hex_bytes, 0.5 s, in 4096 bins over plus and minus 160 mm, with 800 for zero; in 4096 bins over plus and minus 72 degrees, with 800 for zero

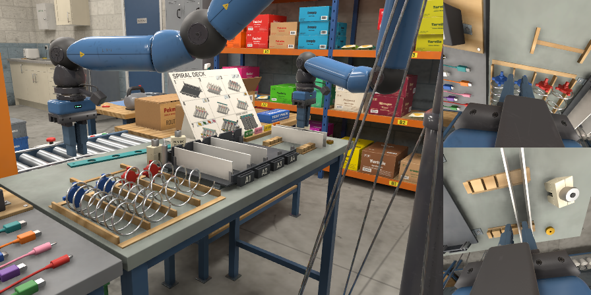R 305 284 1353, 0 100 0, 64 0 77, 22. L -346 248 856, 0 100 0, 63 0 78, 17. Base. Camera 1219, 0 27 96, 100 -1 0

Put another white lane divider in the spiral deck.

7FA816826800800800C4B800800800800800800D1E800800800
